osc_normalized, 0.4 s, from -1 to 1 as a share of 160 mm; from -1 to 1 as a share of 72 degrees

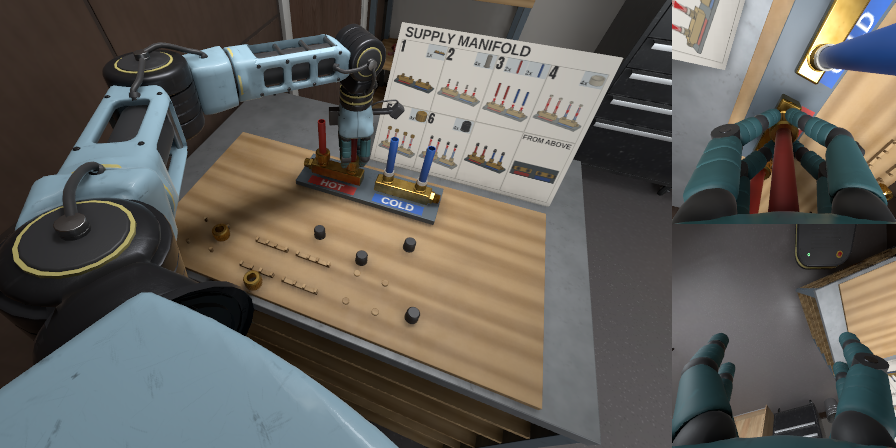R 447 -320 360, 0 0 -100, 0 100 0, 112, tips 19 -66 131, 19 66 131, -19 66 131, -19 -66 131. L 514 393 89, -1 0 -100, -66 -75 0, 3, tips 20 9 130, 19 -11 131, -19 -9 130, -19 9 131. Base. Head 44 53. Camera 107 52 561, 44 42 -80, 69 -72 0

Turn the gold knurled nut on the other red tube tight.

[0.000, 0.000, 0.000, 0.000, 0.000, 0.000, -1.00, 0.000, 0.000, 0.000, 0.000, 0.000, 0.000, 0.000, 0.000, 0.000, 0.000, 0.000, 0.000, -0.003, 0.000, -0.001, -0.004, -0.001, -0.533, 1.00, 0.000, 0.000, 0.000, 0.000, 0.000, 0.000, 0.000, 0.000, 0.000, 0.000, 0.000, 0.000, 0.000, 0.000, 0.000, 0.000, 0.000]
